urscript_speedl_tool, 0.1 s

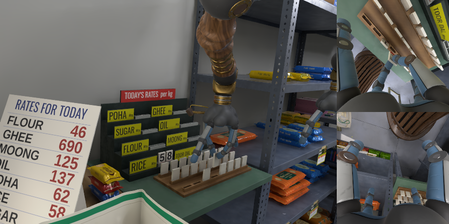R 604 256 927, 0 100 0, -98 0 -19, 195, tips 0 -110 179, 109 0 179, 0 109 179, -109 0 179. L 194 323 902, 0 100 0, -73 0 68, 3, tips 0 11 179, 134 0 167, 0 -11 179, -132 0 169. Base. Camera 436, 1 20 98, 100 -7 0

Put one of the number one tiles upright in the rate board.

speedl(in_tool([0.000, 0.000, 0.000, 0.00, 0.00, 0.00]), a=5) # right
rq_move(0) # right
set_thumb([0.000, 0.000, 0.000]) # right
set_index([0.000, 0.000, 0.000]) # right
set_middle([0.000, 0.000, 0.000]) # right
set_ring([0.000, 0.000, 0.000]) # right
speedl(in_tool([-0.066, 0.036, -0.065, -0.01, -0.01, -1.30]), a=5) # left
rq_move(255) # left
set_thumb([0.000, 0.000, 0.000]) # left
set_index([-0.015, 0.000, 0.010]) # left
set_middle([0.000, 0.000, 0.000]) # left
set_ring([0.000, 0.000, 0.000]) # left
set_base([0.000, 0.000, 0.00])
